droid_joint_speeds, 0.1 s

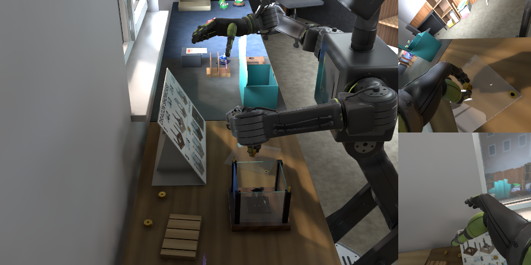R joints 95 59 -68 140 -140 67 -56, 455 -94 1277, 50 72 -47, 86 -36 35, 96, tips 15 -12 123, 21 106 124, 4 106 125, -13 107 122, -28 104 102. L joints 80 -1 -115 85 114 -38 -55, 297 -148 830, -1 0 -100, 56 83 -1, 18, tips 15 -29 124, 23 -61 126, 7 -62 126, -10 -40 66, -21 -39 60. Torso joints 459. Camera 480 1144 1754, 1 -84 -54, -100 0 -2

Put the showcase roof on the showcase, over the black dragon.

[0.00, 0.00, 0.00, 0.00, 0.00, 0.00, 0.00, 0.00, 0.000, 0.000, 0.000, 0.000, 0.000, 0.000, 0.000, 0.000, 0.000, 0.000, 0.000, 0.000, 0.000, 0.000, 0.000, 0.00, 0.00, 0.00, 0.00, 0.00, 0.00, 0.00, 0.99, 0.010, -0.058, -0.018, -0.009, 0.062, -0.018, -0.009, 0.037, -0.015, 0.000, 0.000, -0.010, -0.003, 0.000, -0.011, 0.000]
